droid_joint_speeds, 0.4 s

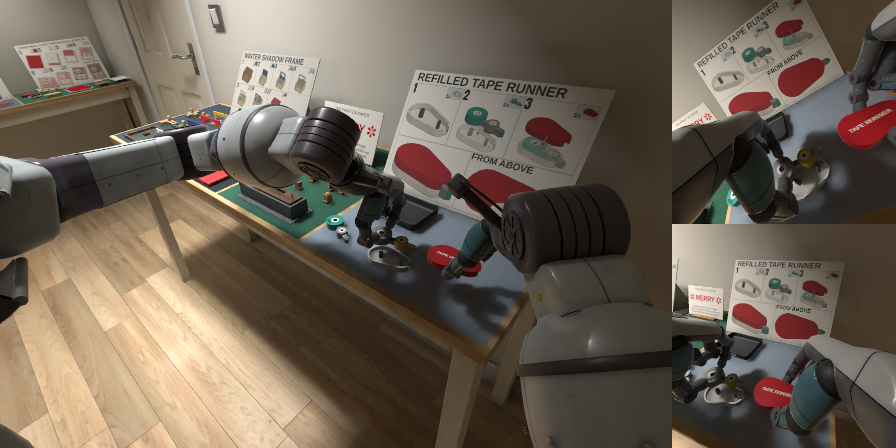R joints 81 42 -36 120 -119 76 -128, 707 -64 71, -11 48 -87, 98 22 0, 23, tips 22 28 153, 22 87 154, 9 55 79. L joints 107 42 -70 126 44 -106 87, 679 97 51, 0 0 -100, -96 -28 0, 20, tips 25 -30 134, 26 -85 136, 9 -55 81. Torso joints 291. Camera 298 -318 466, 46 69 -57, 80 -60 -7

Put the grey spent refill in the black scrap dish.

[0.00, 0.00, 0.00, 0.00, 0.00, 0.00, 0.00, 0.94, 0.000, 0.000, 0.000, 0.000, 0.000, 0.000, 0.000, 0.000, 0.000, 0.11, 0.22, 0.13, -0.27, 0.18, 0.32, -0.52, 0.96, -0.001, -0.003, 0.000, -0.001, 0.003, -0.001, 0.000, 0.000, 0.000, -0.001]
